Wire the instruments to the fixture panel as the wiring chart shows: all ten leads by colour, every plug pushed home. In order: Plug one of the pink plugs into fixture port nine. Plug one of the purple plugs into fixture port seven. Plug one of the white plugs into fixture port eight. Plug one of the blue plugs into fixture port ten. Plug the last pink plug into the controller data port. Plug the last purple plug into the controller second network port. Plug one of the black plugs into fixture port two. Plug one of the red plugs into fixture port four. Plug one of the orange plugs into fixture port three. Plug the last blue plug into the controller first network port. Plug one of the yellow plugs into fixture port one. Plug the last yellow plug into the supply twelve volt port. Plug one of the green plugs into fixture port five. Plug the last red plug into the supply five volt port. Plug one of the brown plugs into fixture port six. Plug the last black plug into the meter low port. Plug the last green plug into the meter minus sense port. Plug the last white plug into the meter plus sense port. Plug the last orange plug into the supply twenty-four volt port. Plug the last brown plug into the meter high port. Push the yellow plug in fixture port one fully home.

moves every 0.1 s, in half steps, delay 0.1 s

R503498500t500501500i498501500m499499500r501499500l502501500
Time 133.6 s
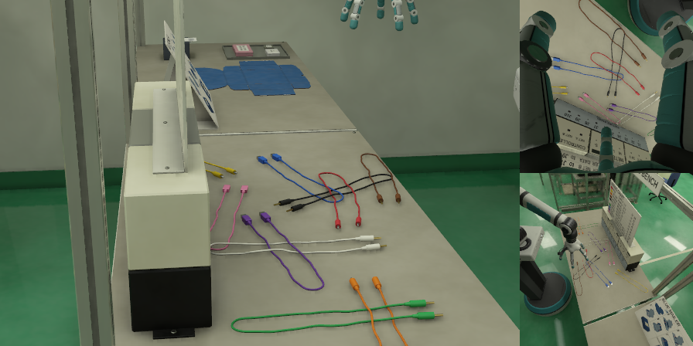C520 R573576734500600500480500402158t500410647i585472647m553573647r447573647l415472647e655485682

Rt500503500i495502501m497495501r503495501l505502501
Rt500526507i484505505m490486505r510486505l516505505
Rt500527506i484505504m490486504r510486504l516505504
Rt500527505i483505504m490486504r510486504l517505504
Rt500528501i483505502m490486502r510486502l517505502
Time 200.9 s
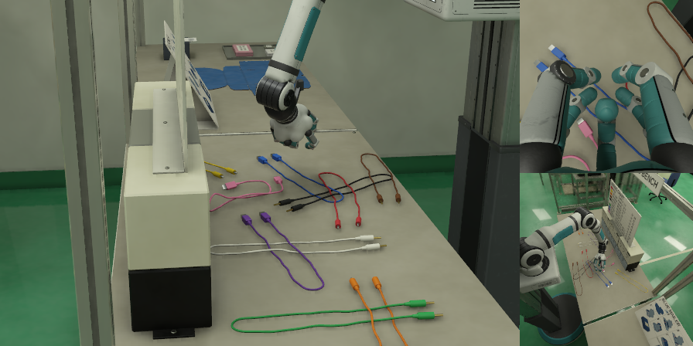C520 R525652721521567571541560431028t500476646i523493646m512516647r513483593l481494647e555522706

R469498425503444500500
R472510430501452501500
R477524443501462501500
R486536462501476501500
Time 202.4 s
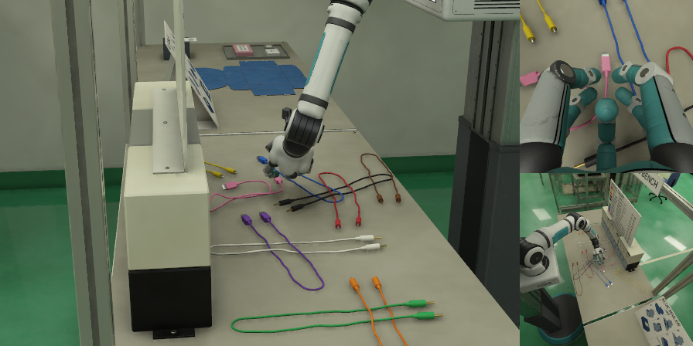C520 R515662701486565574568561459028t500476646i523493646m512516647r513483593l481494647e564537696

hold
hold
R500500508500498500500
R499502518
R497506530500496500500
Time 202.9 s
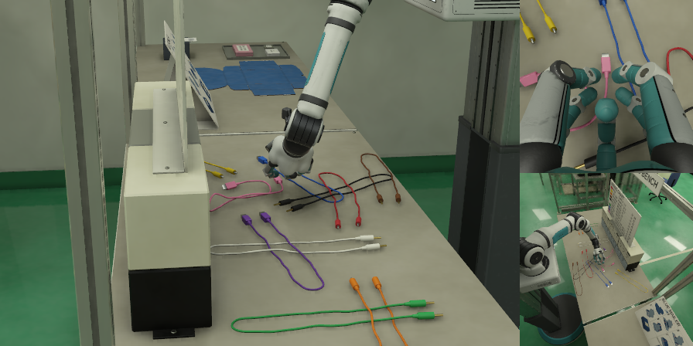C520 R515663701486565574568561460028t500476646i523493646m512516647r513483593l481494647e564537696

R496512537500494500500
R496518540499494501500
R497522538499494501500
R497522530
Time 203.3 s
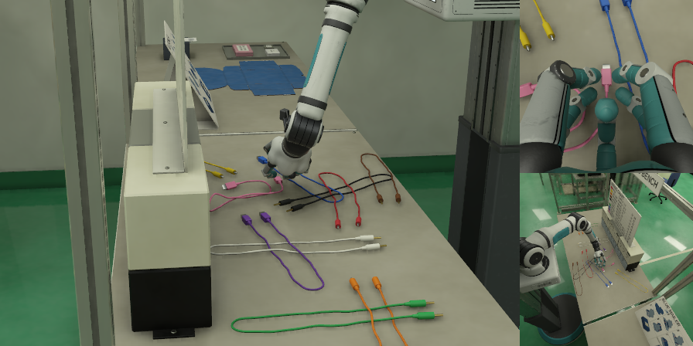C520 R514666709482566573570561462028t500476646i523493646m512516647r513483593l481494647e561537699

R499524518500498500500
R502520510
R502516504
R501510501
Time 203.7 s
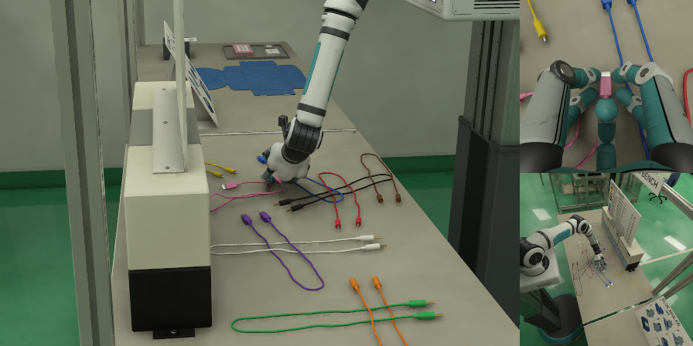C520 R513671713482565573570561463028t500476646i523493646m512516647r513483593l481494647e561540700

R503506503
Rm498503500l497502500
Rm496505501l495504501
Rm495507501l494506501
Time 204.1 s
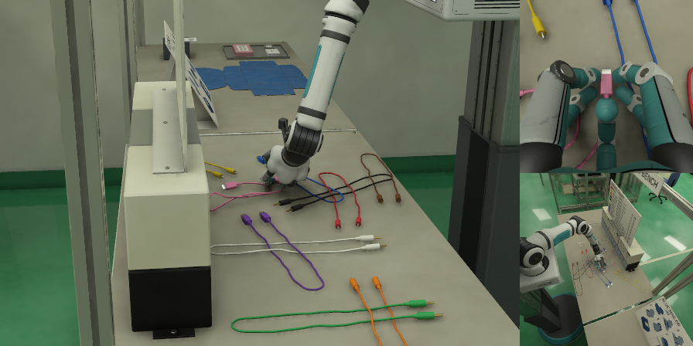C520 R513672712481565573570561463027t500476646i523493646m514514646r513483593l482492646e561542700

Rm494509501l492508502
R502504504m490498500l505509500
Rm491494497l508506498
Rl507506498
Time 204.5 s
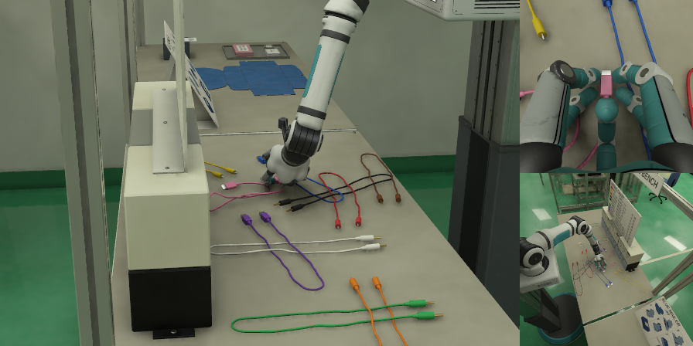C520 R513672712481565573570561463026t500476646i523493646m511514647r513483593l483493647e561542701

Rm495500499l501504499
Rm496503501l497504501
Rm496504501l496504501
Rm497505502l495504502
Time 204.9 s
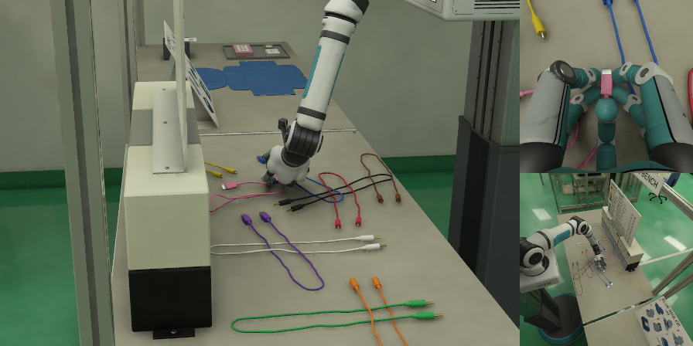C520 R513672712481565573570561463024t500476646i523493646m509511646r513483593l486494646e561542701

hold
hold
hold
Rm494493497l506503499
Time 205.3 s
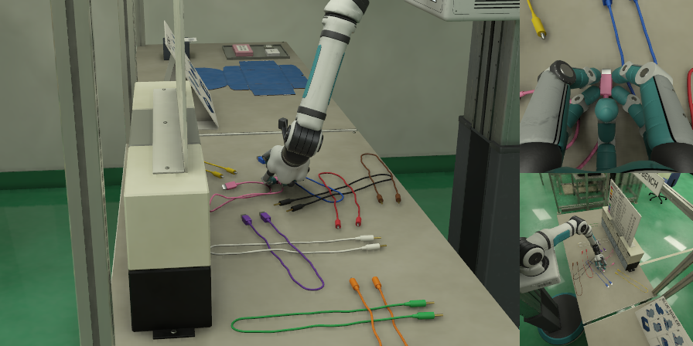C520 R513672712481565573570561463024t500476646i523493646m509511646r513483593l486494646e561542701

Rm491489491l513506491
Rl513506491
Rm490491492l511507492
Rl510508493
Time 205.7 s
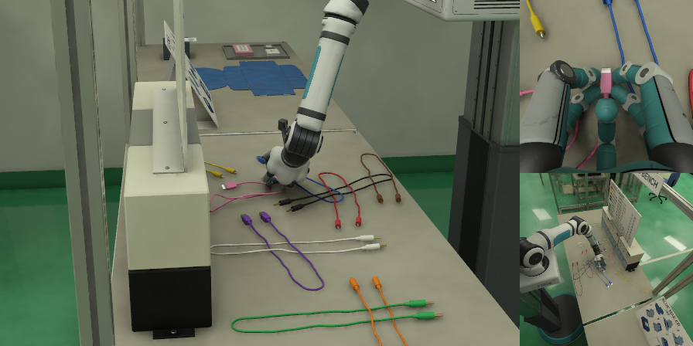C520 R513673713481566573570561463023t500476646i523493646m510508645r513483593l488493645e561542701

hold
hold
hold
hold
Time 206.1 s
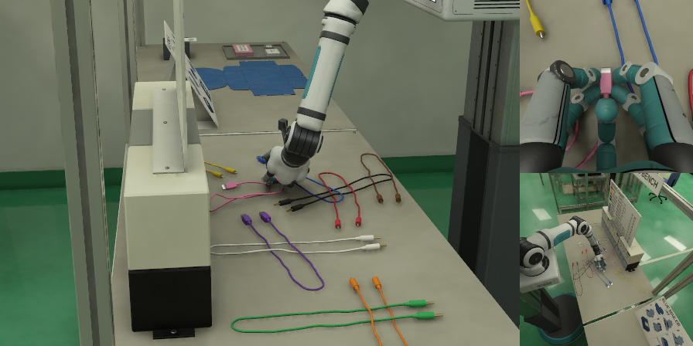C520 R513673713481566573570561463023t500476646i523493646m510508645r513483593l488493645e561542701

R501492501
R501484501
R501474501
R501468501
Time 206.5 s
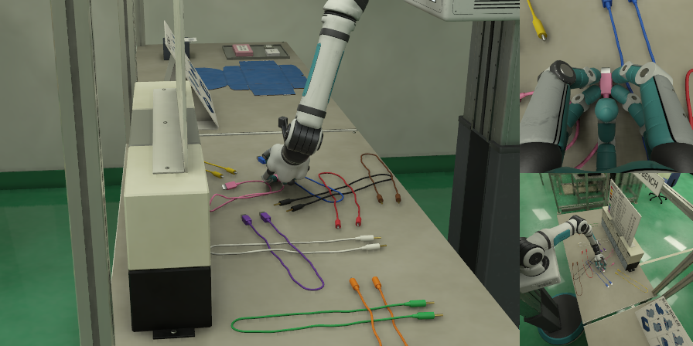C520 R513671713481566573570561463023t500476646i523493646m510509645r513483593l488493645e561541700

R503462503
R503460503
R501466501
R501478501
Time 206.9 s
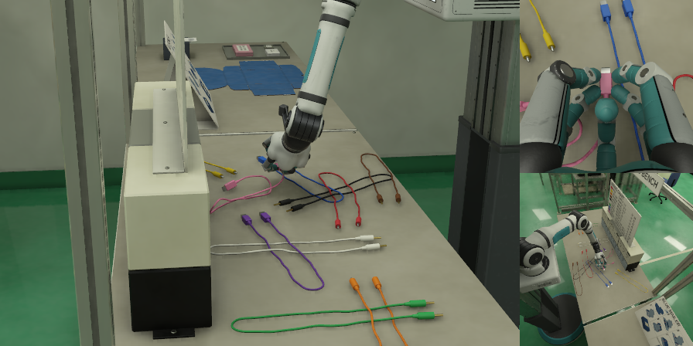C520 R513662713481566573570561463023t500476646i523493646m510509645r513483593l488493645e560531700

R501490501
hold
hold
R502486504
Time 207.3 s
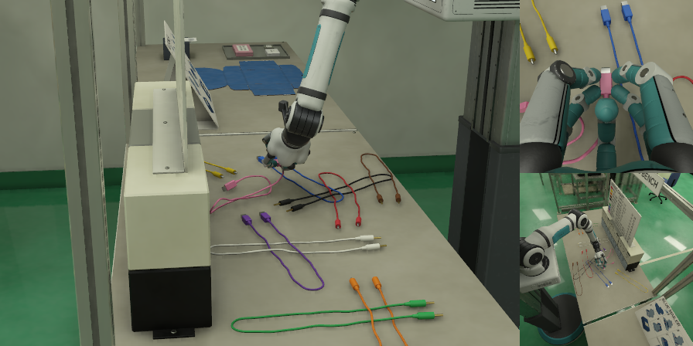C520 R513661713481566573570561463023t500476646i523493646m510509645r513483593l488493645e560530700

R500474503
R499464499500494500500
R493458496500486500500
R485460489500474500500
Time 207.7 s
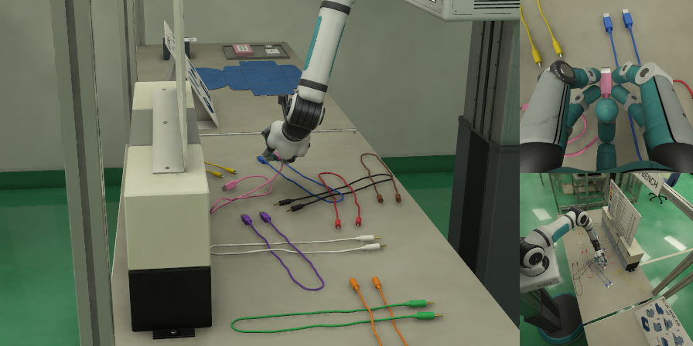C520 R513656712479566572571561466023t500476646i523493646m510509645r513483593l488493645e560525699

R477468484501464499500
R468482479501452499500
R461494475500444497500
R459500476499440499500
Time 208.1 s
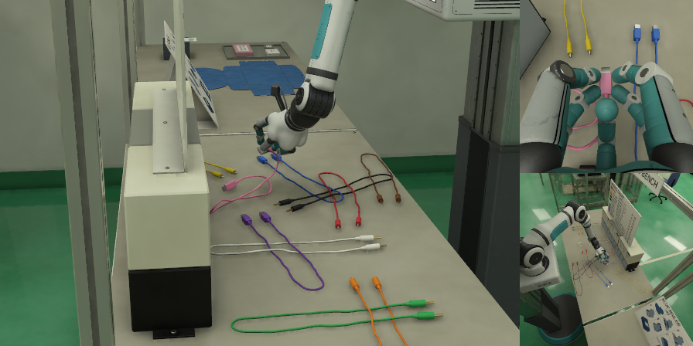C520 R505651707456566561580560493023t500476646i523493646m510509645r513483593l488493645e562516698

R458500475500438500500
R458500475500438500500
R458500475500438500500
R457500476501438499500
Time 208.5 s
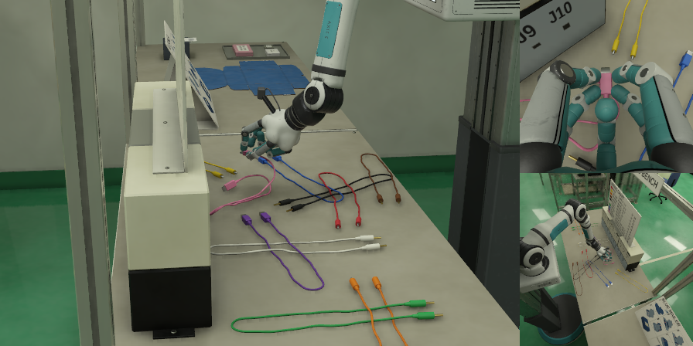C520 R496651701436566539577559526023t500476646i523493646m510509645r513483593l488494645e561514700

R457500476501440499500
R457504479499442499500
R455508480499446499500
R457518485500458500500
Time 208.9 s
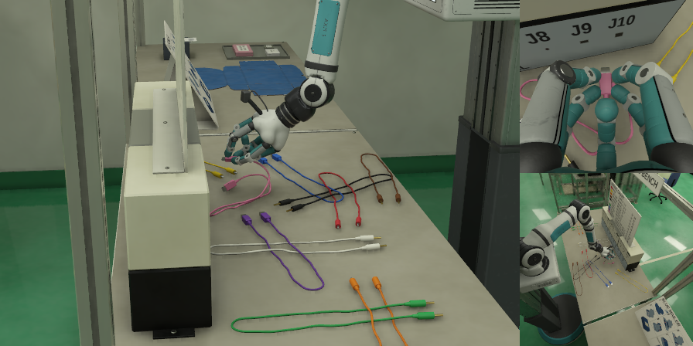C520 R485652693426567506556557560023t500476646i523493646m510509645r513483593l488494645e555513708

R459524489500470500500
R463526493499482501500
R470522497
R480514501
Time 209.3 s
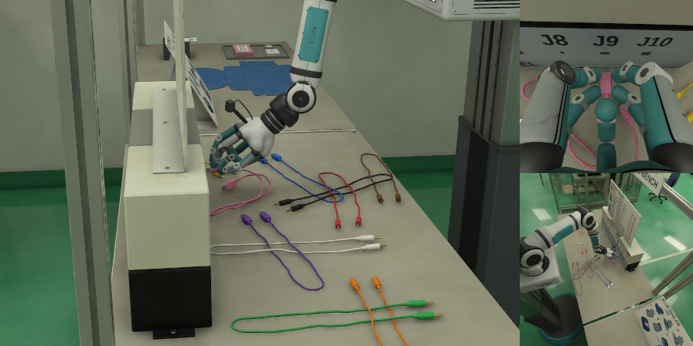C520 R476658691426567495547557567023t500476646i523493646m510509645r513483593l488494645e551519712

R489506500
hold
hold
hold
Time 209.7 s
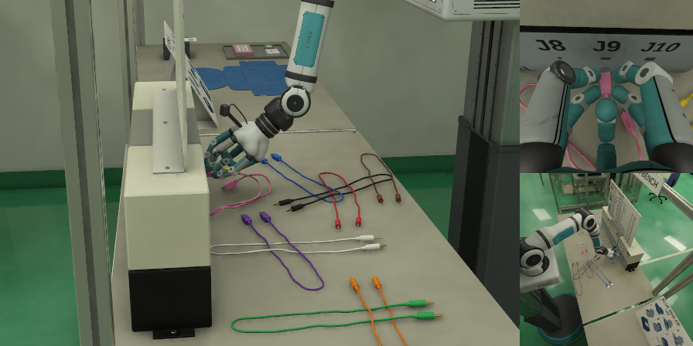C520 R475659691426567495547557567023t500476646i523493646m510509645r513483593l488494645e550521712

R497498503499500499500
R493498502499502499500
R489498500499504499500
R489498500
R487498502499502499500
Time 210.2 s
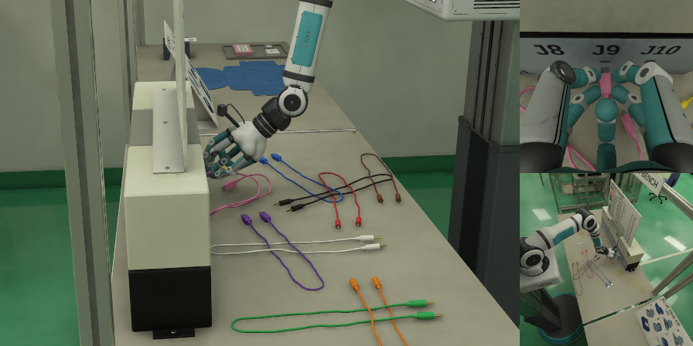C520 R473659690426567495548558566023t500476646i523493646m510509645r513483593l488494645e550521713

R487498502
R490496502
R493496502
hold
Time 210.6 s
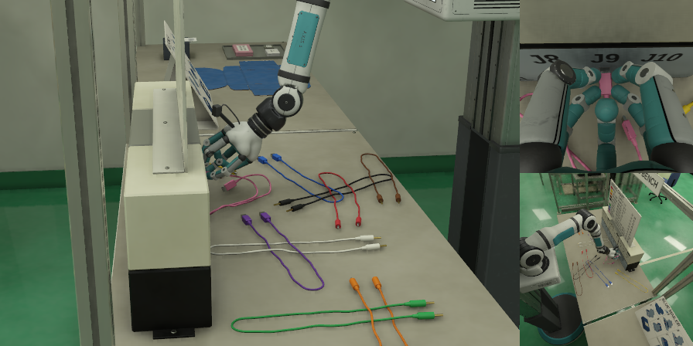C520 R471659690427568496549557565023t500476646i523493646m509509645r513483593l487495645e549522714

hold
hold
R499496501492500500500
R502496504484500499500
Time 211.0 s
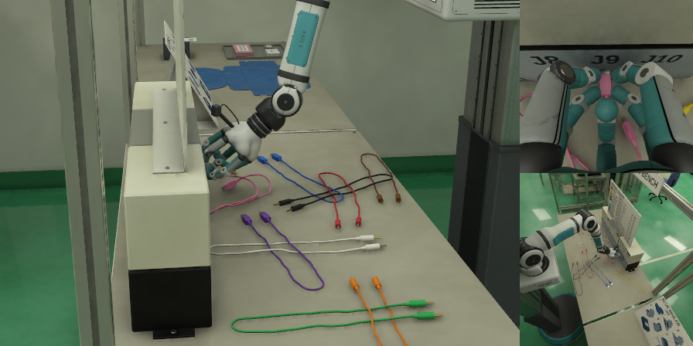C520 R470659690427568496549557565023t500476646i523493646m509509645r513483593l487495645e549522714

R502496504480500498500
R502498504480500498500
R499498504
R496496502
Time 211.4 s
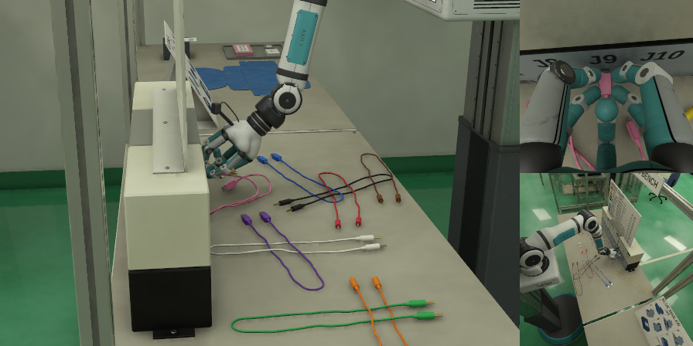C520 R471659690428568487550564558023t500476646i523493646m509509645r513483593l487495645e548521717

hold
hold
R497498503
hold
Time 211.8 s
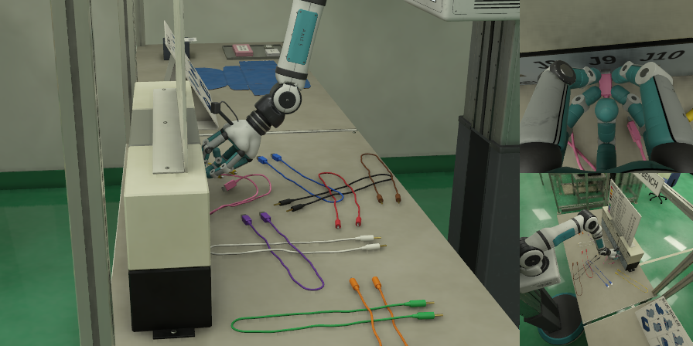C520 R470659690428568486551565557023t500476646i523493646m509509645r513483593l487495645e547521717

hold
R497498500497500500500
R497498500494500500500
R499496501497500500500
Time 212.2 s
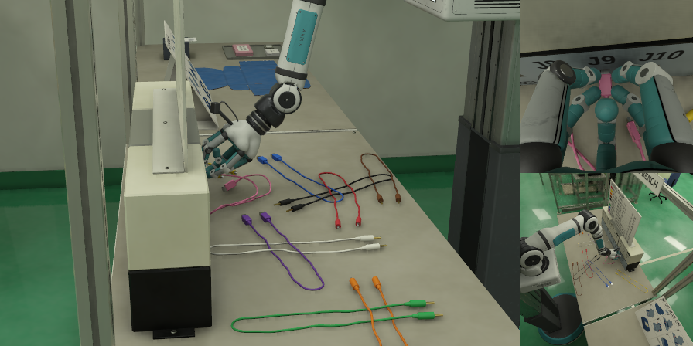C520 R470659690428568485551566556023t500476646i523493646m509509645r513483593l487495645e547521718

R499496501501500501500
R497498500500500500500
R499498501497500500500
R499496501499500501500
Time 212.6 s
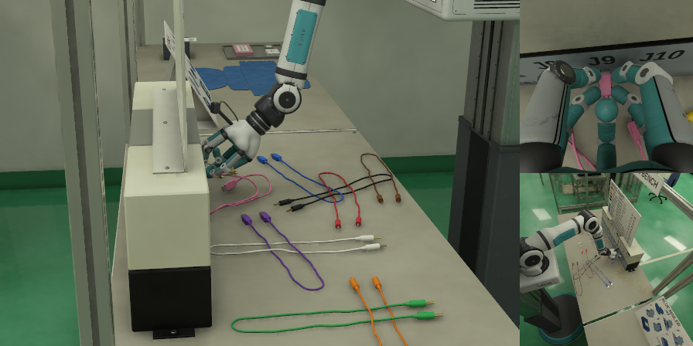C520 R470659690428568485551566555023t500476646i523493646m509509645r513483593l487495645e547521718

R499498501504500501500
R499498499514500502500
R499498499520500502500
R499496499521500503500
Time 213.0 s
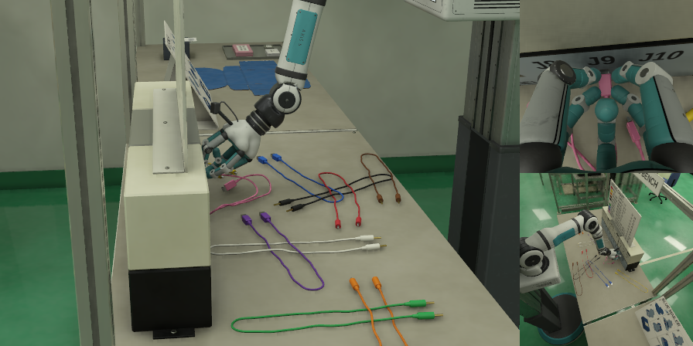C520 R470659690428568488550564558023t500476646i523493646m509509645r513483593l487495645e548521717

R499496499520500502500
R497498500507500501500
R497498503492500500500
R497496506479500499500
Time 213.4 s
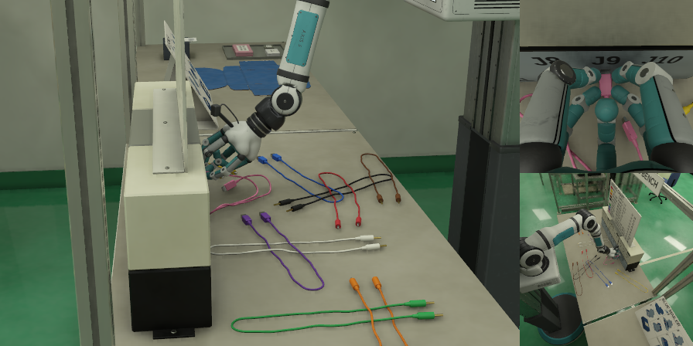C520 R470659690427568495550558565023t500476646i523493646m509509645r513483593l487495645e549522714

R497496506474500498500
hold
R499498501494500500500
hold
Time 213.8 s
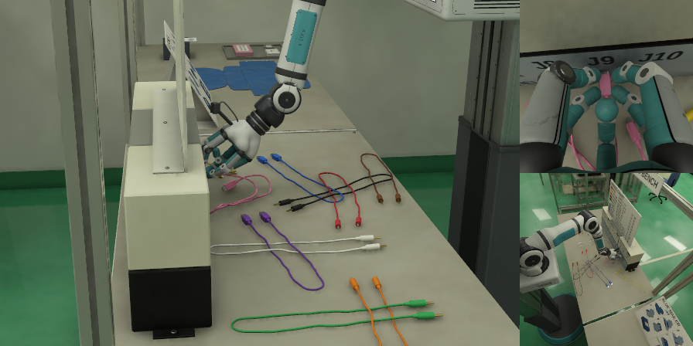C520 R470659691428568486550565557023t500476646i523493646m509509645r513483593l486495645e547521717

hold
R496496499500500503500
R493496499499500504500
R490496499499500507500
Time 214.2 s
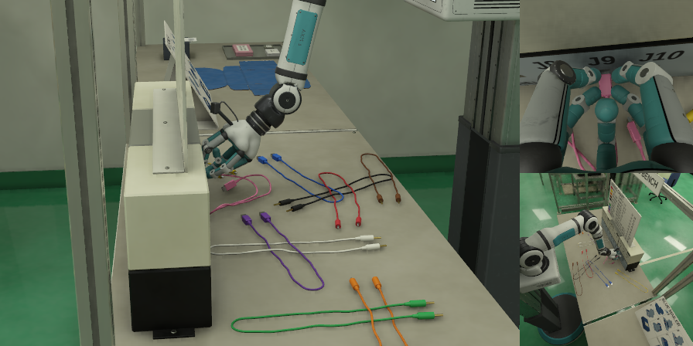C520 R470659690427567486550566556023t500476646i523493646m509509645r513483593l486496645e547522717

R489496498499500507500
hold
hold
hold
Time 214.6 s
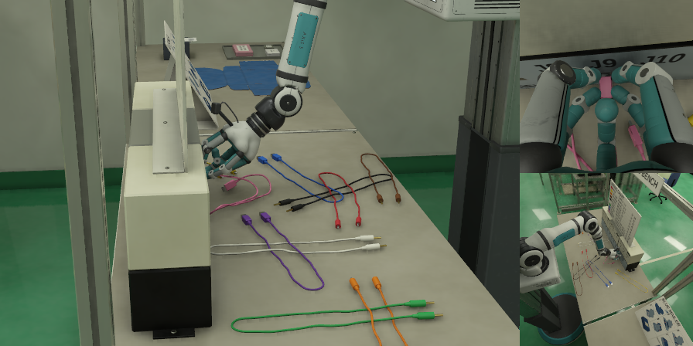C520 R469659690425565486548567556023t500476646i523493646m509509645r513483593l486496645e547523717

hold
hold
hold
hold
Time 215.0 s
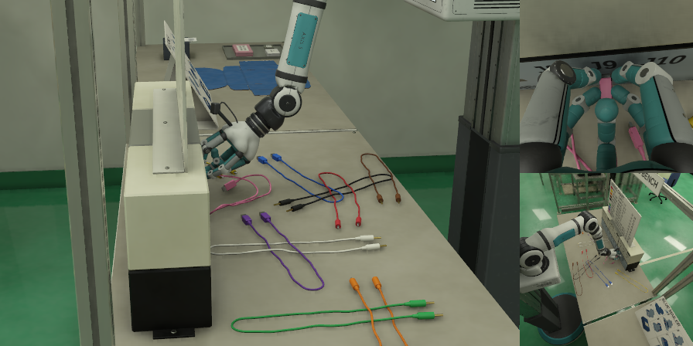C520 R469659690425565486548567556023t500476646i523493646m509509645r513483593l486496645e547523717

Rm504506500l493498500
hold
Rm504506500l493498500
Rm504506499l495498500
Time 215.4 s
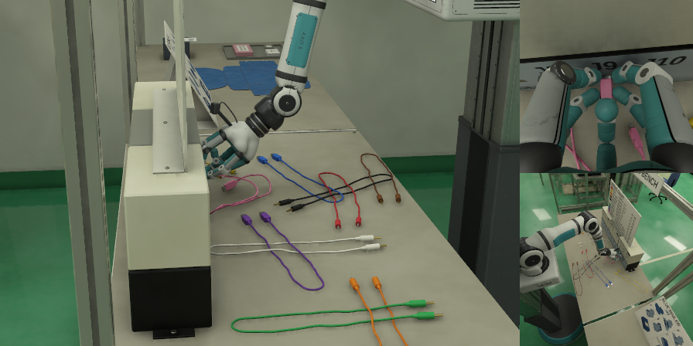C520 R469659690425565486548568556026t500477646i523493646m512513645r513483593l481495645e547523717

Rm502503500l499499500
Ri500499501m501501500l501500500
Rt500498501m500499501
hold
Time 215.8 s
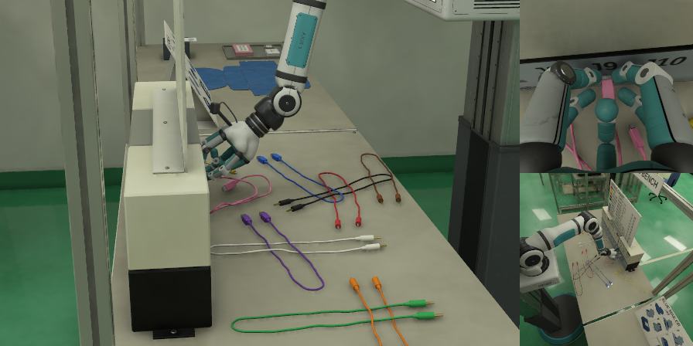C520 R469659690425565486548568556028t500477646i523493647m515517645r513483593l479494645e547523717

Ri501498501
R499496501
hold
hold
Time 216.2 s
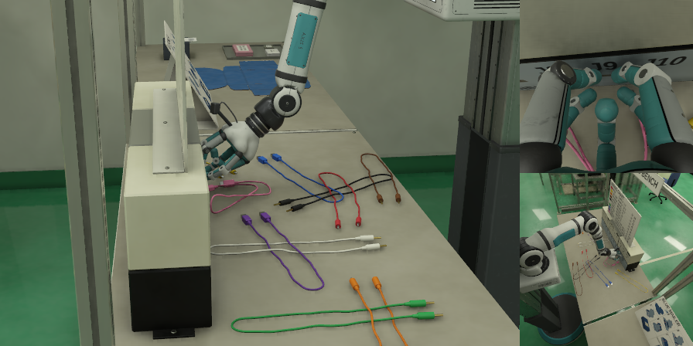C520 R469659690425565486548568556028t500477646i523493647m514516645r513483593l480494645e547523717

hold
Ri501500500m497500502l501500502
Ri501499499m497500501
Ri502499499
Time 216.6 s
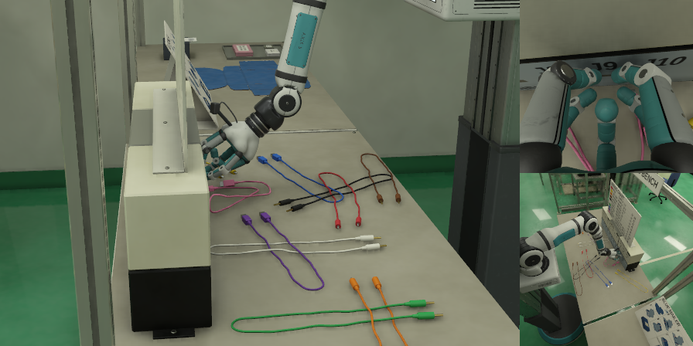C520 R469659690425565486548568556028t500477646i523493647m513516647r513483593l480494646e547523717

Rt500497501
Rt500496501
Ri502499501
Rt500495502i502499503
Ri500500502
Ri499500502
Rt500497502
Ri500499501
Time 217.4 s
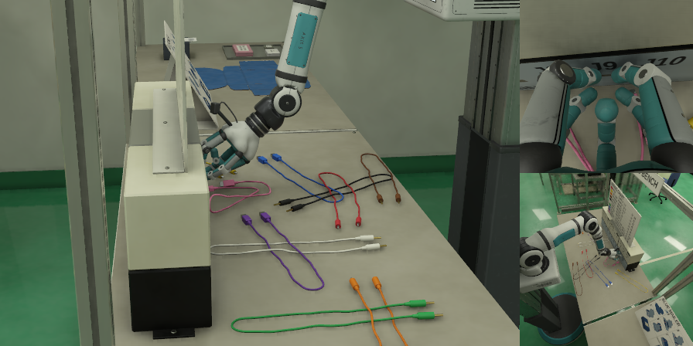C520 R469659690425565486548568556027t500477646i522493648m512516647r513483593l481494647e547523717

hold
R499496501
R501492501
R506488503
R514482508t500499500i501500499
R526482513503500497500t500501499
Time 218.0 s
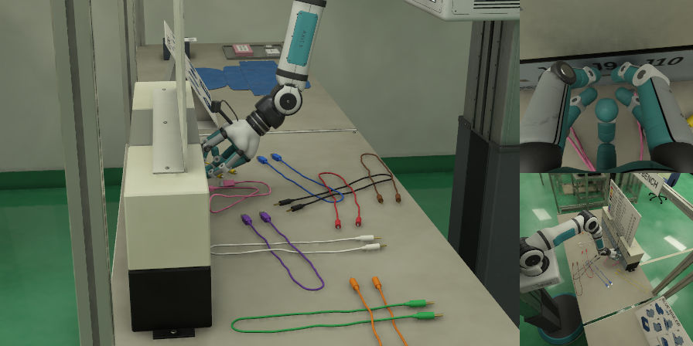C520 R469658690425565486548568556028t500475647i522492648m512516647r513483593l481494647e547522717

R538486521504498493500t500501499
R546490527505498491500
R551498533505498488500
R554504536507498487500
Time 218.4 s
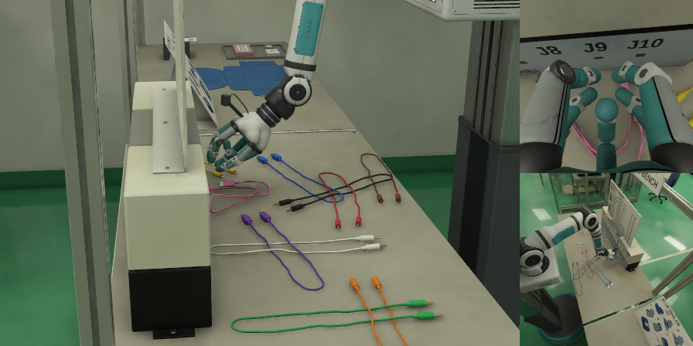C520 R478655695429569487550563559028t500476646i523492647m512516647r513483593l481494647e548515717

R554506539507498487500
R555508538508498486500
R554506536508498486500
R554506536507498487500
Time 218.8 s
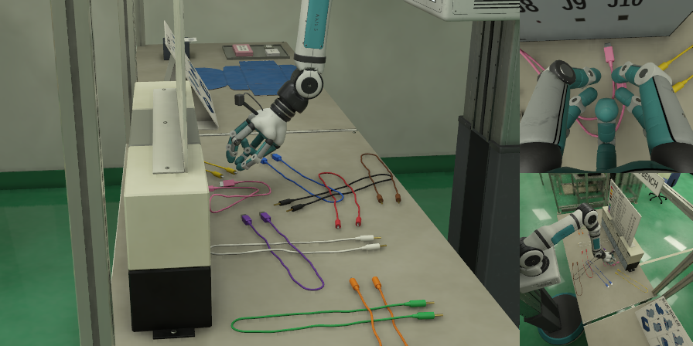C520 R491658703438577490556553563028t500476646i523492647m512516647r513483593l481494647e548509719

R549506535507498490500
R541504530507498490500
R529504522505500491500
R520502513503500494500
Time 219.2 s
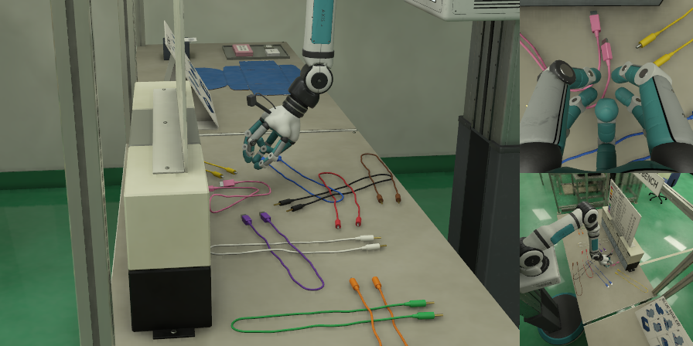C520 R499659709443582493559547566028t500476646i523492647m512516647r513483593l481494647e548507721

hold
R503498503
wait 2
Rm498497500l504501500
hold
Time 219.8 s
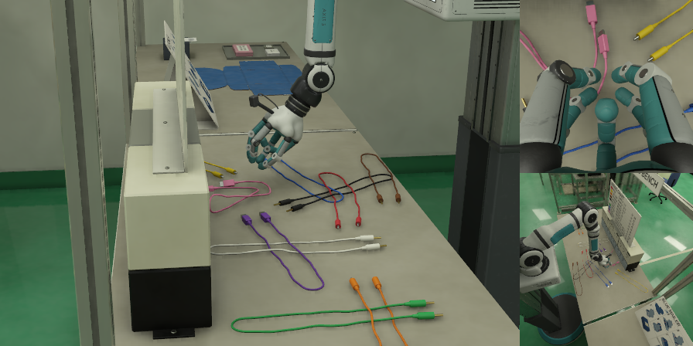C520 R501659710444583493559545567028t500476646i523492647m512516646r513483593l481494647e548506721

hold
hold
hold
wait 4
R496504502500506500500
